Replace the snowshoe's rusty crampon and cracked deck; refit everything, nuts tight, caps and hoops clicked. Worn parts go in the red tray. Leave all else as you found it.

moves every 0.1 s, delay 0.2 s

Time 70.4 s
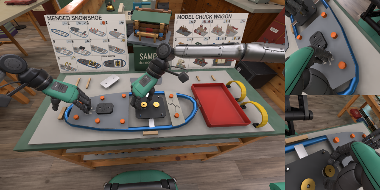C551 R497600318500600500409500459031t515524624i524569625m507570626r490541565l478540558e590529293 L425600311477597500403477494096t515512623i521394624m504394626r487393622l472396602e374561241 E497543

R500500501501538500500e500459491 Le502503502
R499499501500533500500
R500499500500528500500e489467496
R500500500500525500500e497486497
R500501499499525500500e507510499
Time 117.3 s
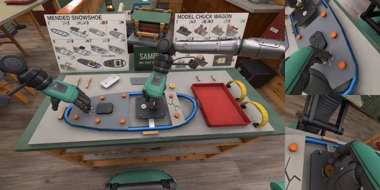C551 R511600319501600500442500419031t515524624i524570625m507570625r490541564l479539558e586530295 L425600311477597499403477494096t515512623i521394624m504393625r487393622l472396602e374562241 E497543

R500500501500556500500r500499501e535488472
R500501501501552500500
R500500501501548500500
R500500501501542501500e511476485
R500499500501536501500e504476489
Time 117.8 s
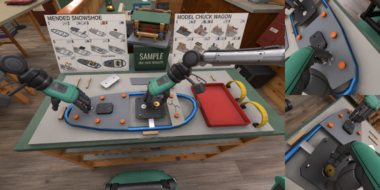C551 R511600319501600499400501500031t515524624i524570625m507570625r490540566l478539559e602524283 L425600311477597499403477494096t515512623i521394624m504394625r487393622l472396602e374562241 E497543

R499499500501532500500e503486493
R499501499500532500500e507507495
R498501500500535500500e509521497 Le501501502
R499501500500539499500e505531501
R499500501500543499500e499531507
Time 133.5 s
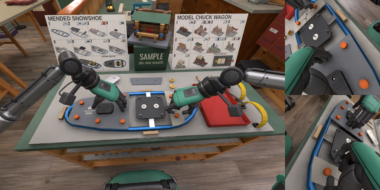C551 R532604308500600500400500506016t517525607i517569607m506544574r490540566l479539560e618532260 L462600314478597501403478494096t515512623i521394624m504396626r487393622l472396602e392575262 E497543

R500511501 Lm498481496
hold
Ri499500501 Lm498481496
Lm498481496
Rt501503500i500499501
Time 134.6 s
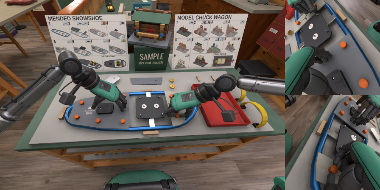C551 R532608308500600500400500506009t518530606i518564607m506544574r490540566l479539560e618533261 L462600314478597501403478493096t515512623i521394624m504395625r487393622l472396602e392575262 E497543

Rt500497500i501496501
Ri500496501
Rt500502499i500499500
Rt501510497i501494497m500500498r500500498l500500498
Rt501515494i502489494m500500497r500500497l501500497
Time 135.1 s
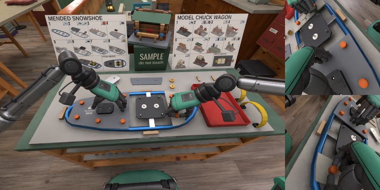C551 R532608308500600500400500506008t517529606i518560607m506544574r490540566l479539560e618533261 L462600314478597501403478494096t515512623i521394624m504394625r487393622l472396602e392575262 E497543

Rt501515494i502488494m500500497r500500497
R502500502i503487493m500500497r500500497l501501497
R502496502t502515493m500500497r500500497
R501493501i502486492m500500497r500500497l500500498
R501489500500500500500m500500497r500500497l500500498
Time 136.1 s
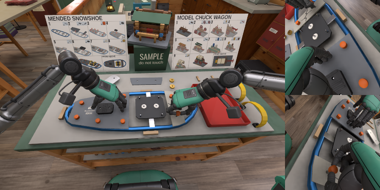C551 R532602308500600500400500506005t518533606i518561608m506544565r490541558l479541552e619532259 L462600314477597501403477494096t515512623i521394624m504394625r487393622l472396602e392575262 E497543

hold
hold
Rr500502499l500501500
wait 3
R501501502
hold
hold
R501490502t501512494i503487493 Lm497480496
R502480505500501500500t501510495i502489494
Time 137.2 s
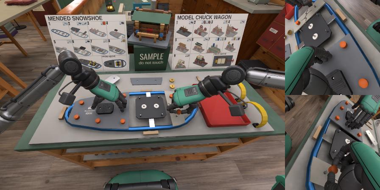C551 R533601308500600500400500506005t518533606i518561608m506545563r490543556l478542551e619532259 L462600314477597501403477494096t515512623i521394624m504394625r487393622l472396602e392575262 E497543

R507477520500502500500t500509496i501490495
R514482537499503500500t501507496i500491495
R519491550499504500500t501507497i502492496
R520499554t501506497
R520504555500503500500i501493496e487494525
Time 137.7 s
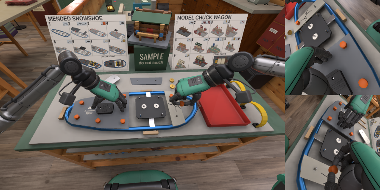C551 R536592318500600500400500509005t518532606i518560608m506545563r490543556l478542551e618530262 L462600314477597501403477494096t515512623i521394624m504394625r487393622l472396602e392575262 E497543

R521506554500503500500
R521508554501503500500
R521511554500502500500t500505498i501493497
R521513554500502499500
R520515553501503499500e474508531
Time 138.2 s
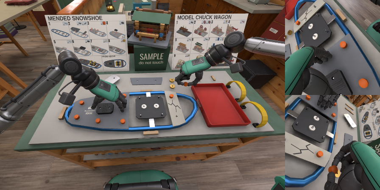C551 R547594344500600500401500514005t518532606i518560608m506545563r490543556l478542551e610529276 L462600314477597501403477494096t515512623i521394624m504394625r487393622l472396602e392575262 E497543

R519518552501503499500i501494497e470510530
R518522548501503499500e467514529
R513524534501503500500e474515521 Lm498480496
R507523518501503500500
R504519507
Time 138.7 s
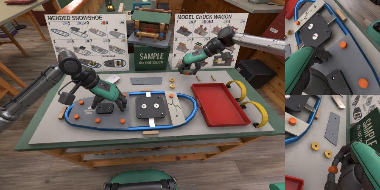C551 R556602369500600499402500519005t517532607i518560608m506545563r490543556l478542551e594535291 L462600314477597501403478494096t515512623i521394624m504394625r487393622l472396602e392575262 E497543

R502515503t501503499i501495498
R501514502t501502499i501497498m500500502r500499501l501499501 Lm497480496
R500513502t500502499i501496498m500500503r500499502l501499502
R500513501m500499503r500499503
R501512501m500499503l500499502
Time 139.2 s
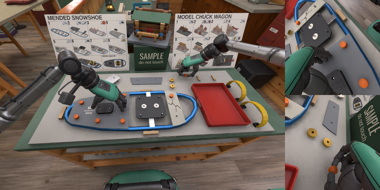C551 R557610372500600500402500521006t518532607i518560608m506545564r490542557l478541552e592539292 L462600314477597501403477494096t515512623i521394624m504394625r487393622l472396602e392575262 E497543

R501509501
hold
Lm497480496
R501501502
Rt500501499i500497498r500500501
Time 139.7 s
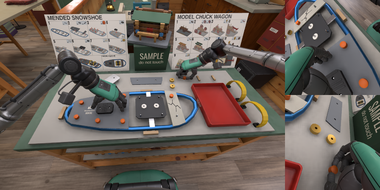C551 R557613372500600500402500520005t518532607i518560608m506544567r490542559l478540554e592541292 L462600314477597501403477494096t515512623i521394624m504394625r487393622l472396602e392575262 E497543

Rt500501500i500499500r500500501
R500502502499499500500t500499500i500501500r500500499
R500502502499498500500t500498500i500501500r500500499
R500502501500498500500t500498500i500502500
Rt500497500i500502500
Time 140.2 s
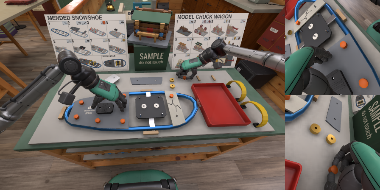C551 R557613372500600500402500520006t517531607i518561608m506544567r490542559l478540554e591541293 L462600314477597501403477494096t515512623i521394624m504394625r487393622l472396602e392575262 E497543

R501499502500499500500t499494501i499507500m500500501r500500501l500500501
R501490502499501500500t500496500i499508500m500500504r500498503l500500502 Lm497480496
R501480502500502500500i499505499m500500505r500499505
R501474501500502500500t500500499i500501500m500500505r500499505l500500502
R499473499r500500502e508483495
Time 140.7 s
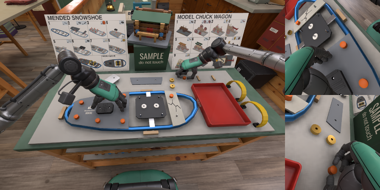C551 R557610372500600500402500519016t517525607i517569608m506543570r490541561l478540555e592539292 L462600314477597501403478494096t515512623i521394624m504394625r487393622l472396602e392575262 E497543

R490472486499498500500r500500502l500500502e514479491
R479472472499496500500m500500501
R471477459499495500500
R467482452499495501500l501500501
R465487449499495501500e521489477
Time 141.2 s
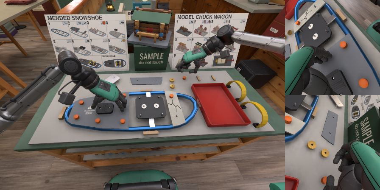C551 R551596364501600500401501517016t517525606i517569608m506543574r490540566l478540558e601530285 L462600314477597501403478494096t515512623i521394624m504394625r487393622l472396602e392575262 E497543

R465492449499496501500e516491481
R468502454499495500500l500499501e511495486
R473510461499495500500e507500491
R484516477499496501500e501503499
R494518492
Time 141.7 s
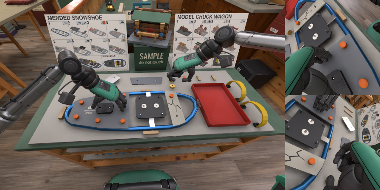C551 R534592338501600501400501508016t517525606i517569608m506543574r490540566l479539559e609526276 L462600314477597501403478494096t515512623i521394624m504394625r487393622l472396602e392575262 E497543

R500514501
hold
hold
hold
R500511501
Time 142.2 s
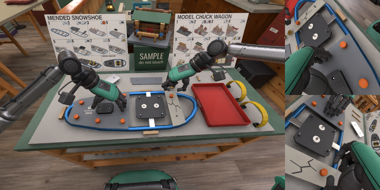C551 R531597334500600500400500506016t517525606i517569608m506543574r490540566l478539559e609527276 L462600314477597501403478494096t515512623i521394624m504394625r487393622l472396602e392575262 E497543

R500520501
R500523501
R501520502
R501518502
R501516502
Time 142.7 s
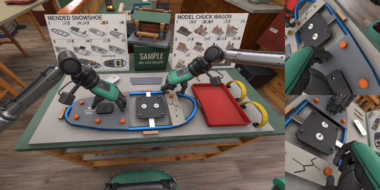C551 R531604334500600500400500506016t517525606i517569608m506543574r490540566l478539559e608530277 L462600314477597501403478494096t515512623i521394624m504394625r487393622l472396602e392575262 E497543

R500511501
hold
hold
Rt501505500i500496501
Lm498480496
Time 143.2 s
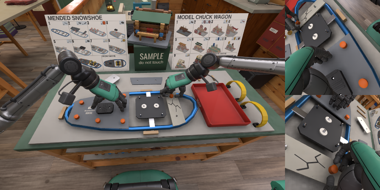C551 R531608334500600500400500506016t517525606i518568607m506543574r490540566l478539559e608532278 L462600314477597501403477494096t515512623i521394624m504394625r487393622l472396602e392575262 E497543

Ri500496501
Ri500496501
Ri500496501
Rt500502501i501496501
Rt500503500i501496501
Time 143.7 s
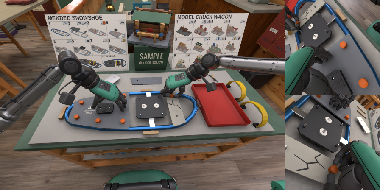C551 R531608334499600500400499506008t518530606i518563607m506543574r490540566l478539559e608532278 L462600314477597501403478494096t515512623i521394624m504394625r487393622l472396602e392575262 E497543

Rt499498500i500496501
R502505501t500502499i500498499
Rt501508496i501493496m500500497r500500498l501500498
Rt502515493i502489493r500500497
Rt501514494i502488494m500500497l501501497
R502502501t502515493i503486493m500500497r500500497
R502499501m500500497r500500497l501500498
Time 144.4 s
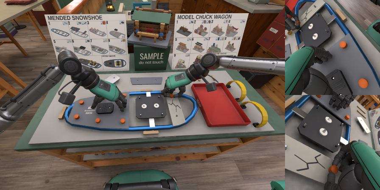C551 R531608334499600500400499506005t518532606i518561606m506543572r490540564l479539558e608532278 L462600314477597501403478494096t515512623i521394624m504394625r487393622l472396602e392575262 E497543

R501496501m500500497r500500497l500500498 Lm498481496
R501492500m500500497r500500497l500500498
R501488500
R501487501t502513493m500500497r500501497l500501498e501492498
R500490502t503508496i496490494m500500497l500501498
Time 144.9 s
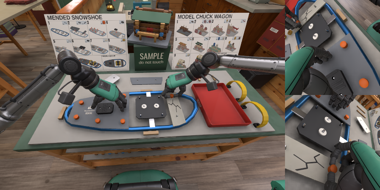C551 R531606334500600500400500506003t517534606i525560608m506544567r490540560l479540554e609531277 L462600314478597501403478494096t515512623i521394624m505394625r487393622l472396602e392575261 E497543

R500491502t503506498i495491496l500501498
R501494502t504506497m500501498r499501498l500501498
R501497502i499491496
Ri501492495m500501499r500501499
hold
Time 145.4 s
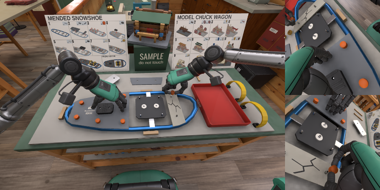C551 R531601334500600500400500506005t519533607i518561609m506544563r490541556l478542551e609529276 L462600314477597501403477494096t515512623i521394624m504394625r487393622l472396602e392575262 E497543

hold
R501491502t499506497i501493496r499501500 L501505500m497481497
R502481504499500500500t499505498i501494497 L501499500
R510477514499502500500 L501493500m498486497
R520482524499504500500t500504498i501495497r500501500 L500488500m500496499
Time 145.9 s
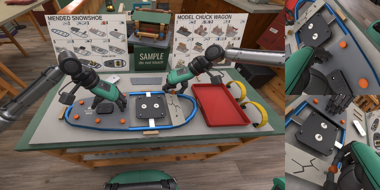C551 R531598334500600500400500506005t520532606i518560608m506545563r490542556l478542551e609528276 L462600313477597500403477494096t515512623i521394624m503385624r487393622l472396602e392575262 E497543

R528491533500505500500 L500483500m502511502
R532501538500505499500t500504499m500500501r500500501l500500501e492500510 L500482500m502516503
R534510540500505499500t500503499i501496498m500500502e489504514 L503482500500500499500m502514502
R534514540500504500500r500499502l501499502e487508516 L508483501500500496500m501507501
R531520536500504500500m500499502e486510515 L519488503500500494500
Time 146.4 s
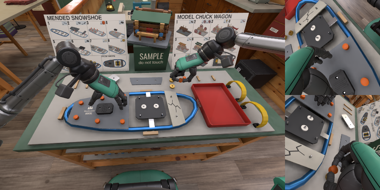C551 R543593348500600499401500513006t519532607i518560608m506545563r490543557l478542551e606528279 L461593313473596499404473494096t515512623i521394624m503389624r487393622l472396602e393572266 E497543

R526523530501505499500t500504499i501495498 L529494504500500493500
R516522518501504499500t500505498 L535499504500500493500
R507519507i501494497m500501499r500501499l500501499 L537503504500500493500
R501514501t500506498m500501498r500501498 L537505504501500494500
R500512500t499504499i500495498 L537506504501500494500
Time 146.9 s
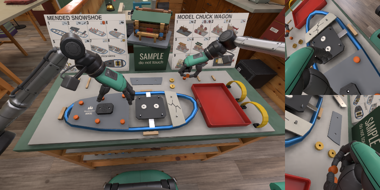C551 R556603362500600499402500520005t519532607i519560608m506544565r490542558l479541553e601534284 L475589315484599499401484494096t515512623i521394624m504393625r487393622l472396602e401575271 E497543

R500511500t499503499i500497498m500500501r500499500l500500501 L537506505501500495500
R500511500m500499502r500499502l501499502 L537506505500500495500
R500512499m500499503 L536506505501500495500
R500512499r500500502 L534505504501500494500
R500511500 L528504503501500495500
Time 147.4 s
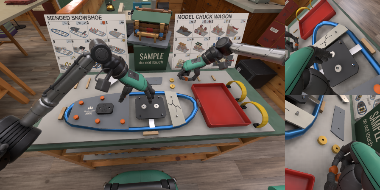C551 R556609363500600499402500520006t518532607i518560608m506544565r490542558l478541553e600536285 L494592317493600499400493494096t515512623i521394624m504393625r487393622l472396602e413578276 E497543

R500510500 L521502502501500496500
L511501501
R500502499 L504500500
hold
hold
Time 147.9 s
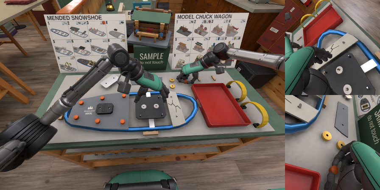C551 R556614363500600499402500520005t518532607i518560608m506544567r490542559l479541554e599538286 L505593318499600500400499494096t515512623i521394624m504393625r487393622l472396602e419580278 E497543

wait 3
Ri501496499 L500500500
Rt501504498i501495498r500500499
Rt501505498m500501499l500500499
Ri501494497m500501498r500501498l500501498
Rt500505498m500500497r500501498
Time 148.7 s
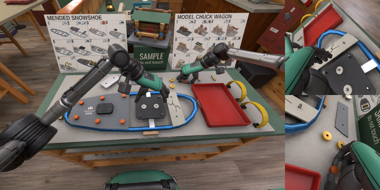C551 R556614363500600499402500520005t518532606i518560608m506544567r490542559l479541554e599538286 L505593318499600500400499494096t515512623i521394624m504393625r487393622l472396602e419580278 E497543

Rm500500497r500501498
Rl500500499
hold
hold
hold
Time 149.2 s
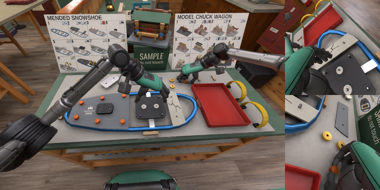C551 R556614363500600499402500520005t518533606i518560607m506545563r490543556l478541551e599538286 L505593318499600500400499494096t515512623i521394624m504393625r487393622l472396602e419580278 E497543

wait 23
Lt500502499i500497499m500499500
Lt500509496i500489495m500494497r500497498l500499499
Lt500516491i500486492m500487492r500492495l499493495
Lt500520487i500482487m500480486r500483489l499489492
Lt499515489i500488491m500486489r500483488l498482484
Lt500508491i500490491m500491492
Lm500495495r500492494l499492492
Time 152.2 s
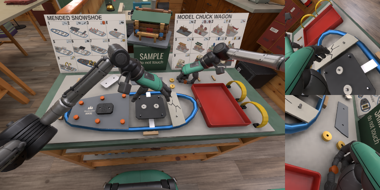C551 R556614363500600499402500520005t518533606i518560607m506545563r490543557l478541551e599538286 L505593318499600500400499494096t515531613i521377613m504377615r487381614l471388597e419580278 E497543

Lt500501498r500495496
Lt500499501i500503502m500501501r500502502l501501501
L500505499t500496505i500506505m500504505r500506505
L499512499m500504504
L498516498499500499500t500496504i500505504m500505504l500501501
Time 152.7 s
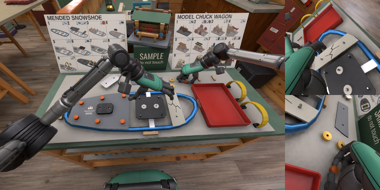C551 R556614363500600499402500520005t518533606i518560607m506545563r490543557l478541551e599538286 L505593318499600501400499494096t515535607i521372608m504371609r487372607l471379589e419580277 E497543

L499516498t500496503m500504503
L499515498t500499500i500501500m500501500
L499514499t500501499i500500501m500501501r500501500
L499512499t500500499i500499500
L500511500t500497502i500502501m500502501
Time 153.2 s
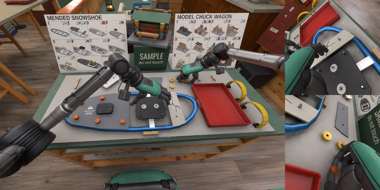C551 R556614363500600499402500520005t518533606i518560607m506545563r490543557l478541551e599538286 L505601318500600500400500494096t515530612i521378613m504377614r487376611l471381590e417583274 E497543

L500510500t500498502i500501500m500501500
L500510500t500499501i500502501
L500507499t500497502i500503502m500501501
Lt500501500i500499500m500499500r500500501
L500500500t500499501i500501500m500499500r500505504l501504504
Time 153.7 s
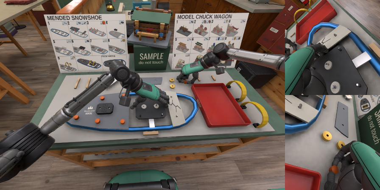C551 R556614363500600499402500520005t518533606i518560607m506545563r490543557l478541551e599538286 L505607318500600500400500494096t515529613i521379614m504378615r487377611l471381590e417585272 E497543

Lt500501499i500499499m500499500r500499500l501500500
Rt500504499r500500499 Lt500499500i500501501m500502501r500501501l500501501
Rt500502500i500497499 Lt500496503i500498500m500505504l500505504
Rt500499500i500501500r500500501 Lt500495503i500499499m500505504
Rr500500501 Li500499499m500501500l500504504
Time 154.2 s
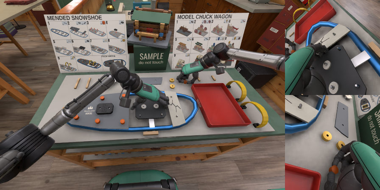C551 R556614363500600499402500520005t518532606i518560607m506545563r490543556l478541551e599538286 L505607318500600500400500494096t515527614i521379614m504378616r487378613l472383592e417585272 E497543

Rt500498500i500502500 Li500503501m500502500r500501500
Rt500497500i500503500 Lt500496502i500505504m500504501r500502501
Rt500495500i499506501m500500501 Lt500490503i500508504m500506502
Rt499489501i498513500m500499505r500500503l501498503 Lt500487505i500508504m500507502r500502501
Rt497485502i497519500m500500506r500498506l501498505 Lr500502501
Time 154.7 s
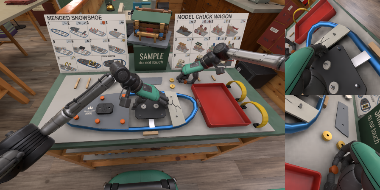C551 R556614363500600499402500520009t518529606i518562607m506545563r490543557l478541551e599538286 L505607318500600500400500494096t516524617i521380615m504380617r488380613l472389598e417585272 E497543

Rt498483507i497526507m500500506r500499504l500499504 Lt499487505i500507503m500507502r500503501l500501500
Rt497478514i498526513m500500506r499500503l500500502 Lm500507503
Rt495481513i499520513m500499505r500500502l500500502
Rt497485508r500500502 Lr500502501
Rt498487502i501501503r500500502l500500502
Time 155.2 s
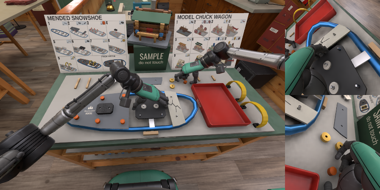C551 R555611364499600500402499520041t516512616i514593617m506544572r490542562l478540556e600538286 L505607318500600500400500494096t515522617i521381615m504381618r487380614l472390598e417585273 E497543

R506515500t496489500i501491501r500500502l500500502
Rt496489499i501489500 L501499502
Rt497490499i500486500r500499501 L501497502
Rt496491499i500486500l501500501 L501495502
Rt498493499i501485501r500499501 L501493502
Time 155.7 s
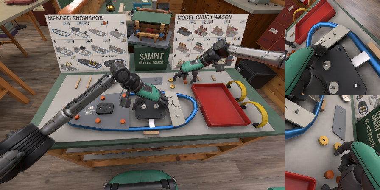C551 R555610364500600500402500520046t514509620i515597621m506543574r490541565l478539559e600537287 L505607318500600500400500494096t515522617i521381615m504381618r487380614l472390598e417585273 E497543

Rt498496499i501484501 L501493502
Rt497497499i501484501 L501492502
Rt496499499i501483500 L501492502
Rt497499499i502482500 L501491502
Rt495500499i502481500 L502490502
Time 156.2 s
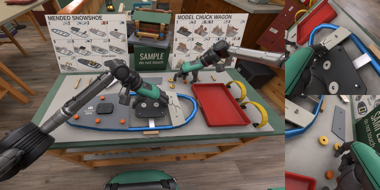C551 R554610364498600500402498520048t513506618i514594620m506543574r490540566l479539560e600538286 L505603318500600500400500494096t515522617i521381615m504381618r487380614l472390598e417583274 E497543

Rt497499500i502482501 L501488501
Rt497499501i502482501 L491486501t500488505i499506503r501503501
Rt500499501i502482501 L479486500
L466491499
Rt502498500i502485500 L457497498
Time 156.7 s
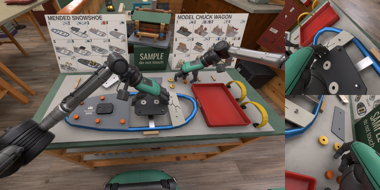C551 R554610364497600501402497520044t509506617i514588620m506543574r490540566l479539560e600538286 L502597318500600500400500494096t515523617i521381616m504381618r488381614l472390598e414581275 E497543

L452501499
Rt504498500 L452501499
R507514498498499496500t504498500 L452501498
R507514498498498496500t505498500 L452501498
Rt504498500i502486501 L452502498
